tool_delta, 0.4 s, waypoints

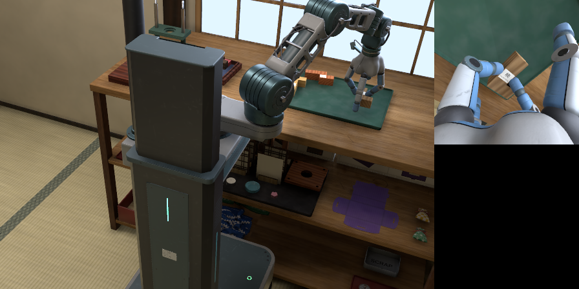R 530 875 1535, 5 99 10, 91 0 -41, 21, tips 0 -21 156, 103 0 153, 0 19 155, -97 0 156. Base. Camera 1737, 2 59 81, 100 -3 0

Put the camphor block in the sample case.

R499418478503500475485t500513494i494500503m500480489r500500500
